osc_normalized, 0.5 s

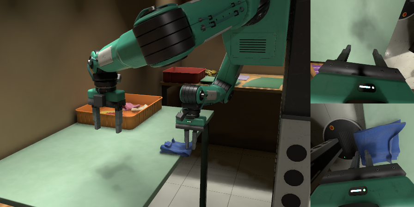R 258 104 21, 0 1 -100, 100 -1 0, 16. L 452 397 171, 0 0 -100, -100 9 0, 70. Base. Camera -27 1189 489, 36 -90 -26, -93 -37 -1

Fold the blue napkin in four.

[0.084, -0.019, 0.179, -0.001, 0.004, 0.056, 0.16, 0.000, 0.000, 0.000, 0.000, 0.000, 0.000, -0.28, 0.000, 0.000, 0.000]
